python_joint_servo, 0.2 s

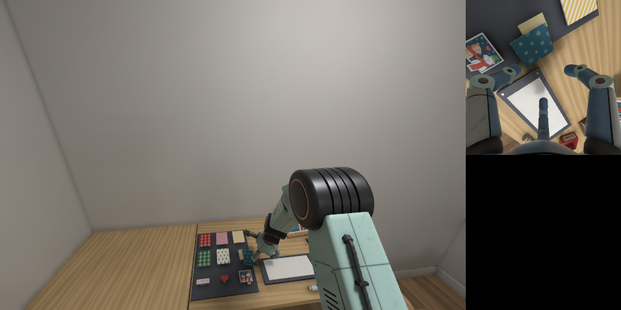R joints 18 30 111 25 13 31, 517 -154 66, 35 -5 -93, 29 -95 16, 78, tips 0 -49 147, 40 23 147, -40 24 147. Torso joints 292. Base. Camera 58 175 739, 87 -35 -34, -37 -93 0
arm.servo_j([0.308, 0.524, 1.940, 0.432, 0.225, 0.545])
arm.gripper.move(0.078)
arm.move_thumb(0.000, -0.049, 0.147)
arm.move_index(0.040, 0.023, 0.147)
arm.move_middle(-0.040, 0.024, 0.147)
torso.move(0.292)
base.move(0.000, 0.000, 0.000)

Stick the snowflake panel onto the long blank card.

arm.servo_j([0.327, 0.533, 1.928, 0.721, 0.269, 0.106])
arm.gripper.move(0.090)
arm.move_thumb(0.000, -0.053, 0.147)
arm.move_index(0.045, 0.026, 0.147)
arm.move_middle(-0.046, 0.027, 0.147)
